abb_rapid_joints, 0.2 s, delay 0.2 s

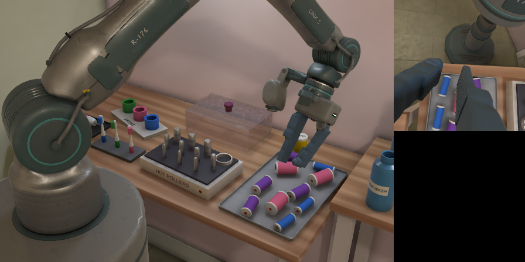R joints 25 47 89 -8 79 -11, 448 -236 193, -57 11 -82, 18 98 0, 24. Torso joints 242. Base. Camera -367 -624 780, 68 53 -51, 60 -80 -2
MoveAbsJ [25.2,46.8,88.8,-8.5,78.8,-10.6], vmax, fine, tool0;
g_MoveTo 24.1;
Set_torso [242.4];
Set_base [0.0,0.0,0.0];

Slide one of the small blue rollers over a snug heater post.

MoveAbsJ [25.2,46.4,88.6,-8.5,79.3,-10.7], vmax, fine, tool0;
Set_torso [202.8];
Set_base [0.0,0.1,0.0];
